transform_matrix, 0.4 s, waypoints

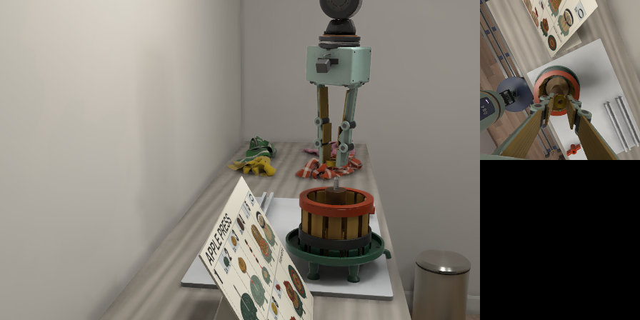R 630 -83 280, 2 -1 -100, 83 -55 2, 32. Base. Camera 638 1205 558, 15 -96 -22, -99 -16 -1
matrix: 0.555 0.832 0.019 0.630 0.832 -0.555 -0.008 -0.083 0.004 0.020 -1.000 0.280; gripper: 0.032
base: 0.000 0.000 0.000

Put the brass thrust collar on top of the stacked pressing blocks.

matrix: 0.547 0.837 0.004 0.623 0.837 -0.547 0.001 -0.077 0.004 0.003 -1.000 0.263; gripper: 0.024
